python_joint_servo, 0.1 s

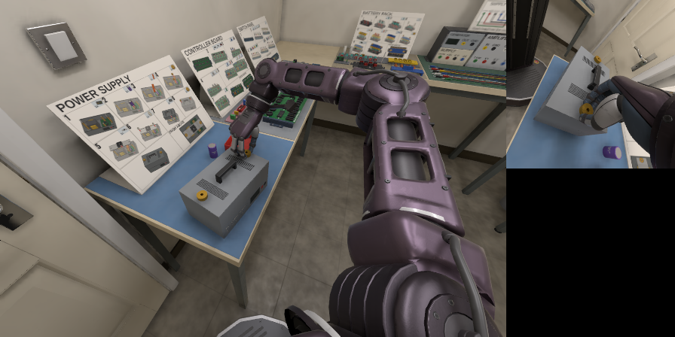R joints 108 54 -113 78 139 -81 -87, 483 -239 127, 0 0 -100, -24 97 0, 15, tips 14 25 104, 20 53 106, 4 52 105, -8 35 47, -18 35 43. Torso joints 601. Base. Head -31 46. Camera 121 -44 483, 60 -36 -72, -51 -86 0
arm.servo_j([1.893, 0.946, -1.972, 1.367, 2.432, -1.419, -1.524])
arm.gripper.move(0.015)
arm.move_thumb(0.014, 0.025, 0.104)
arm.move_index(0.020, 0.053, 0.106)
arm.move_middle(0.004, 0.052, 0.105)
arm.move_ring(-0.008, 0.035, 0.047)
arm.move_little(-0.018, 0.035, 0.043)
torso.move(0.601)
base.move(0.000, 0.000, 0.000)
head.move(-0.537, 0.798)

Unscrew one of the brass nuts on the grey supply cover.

arm.servo_j([1.896, 0.953, -1.973, 1.378, 2.431, -1.408, -1.507])
arm.gripper.move(0.001)
arm.move_thumb(0.014, 0.043, 0.098)
arm.move_index(0.018, 0.043, 0.103)
arm.move_middle(0.005, 0.045, 0.102)
arm.move_ring(-0.008, 0.036, 0.047)
arm.move_little(-0.018, 0.034, 0.043)
